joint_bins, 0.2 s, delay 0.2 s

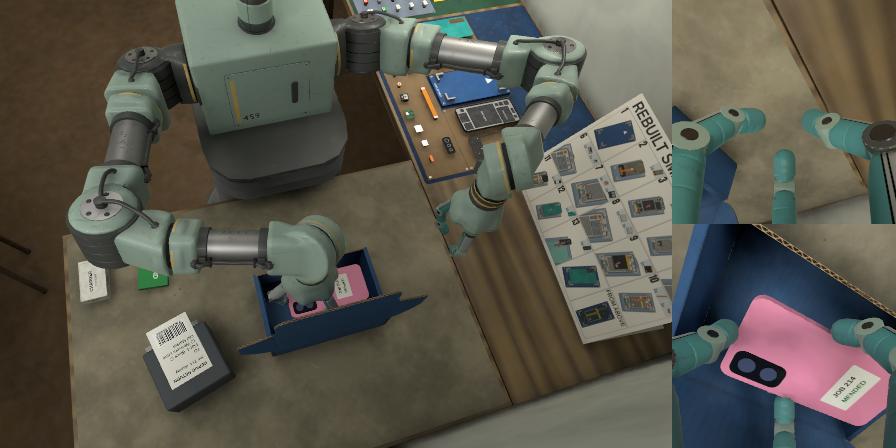R joints 107 15 -96 90 -109 108 130, 493 -22 945, 0 0 -100, 0 100 0, 78, tips 0 -46 146, 40 24 146, -41 24 146. L joints 114 54 -99 107 -112 113 106, 468 283 974, 6 -5 -100, 0 100 -5, 33, tips 0 24 146, 21 -12 147, -21 -12 146. Torso joints 253. Base. Camera 710 -94 1769, -38 18 -91, 29 96 7

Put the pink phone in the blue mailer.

120 128 126 130 123 121 133 113 128 128 128 128 128 128 128 128 128 128 128 128 128 128 128 128 59 128 128 128 128 128 128 128 128 128 128 128 128 128
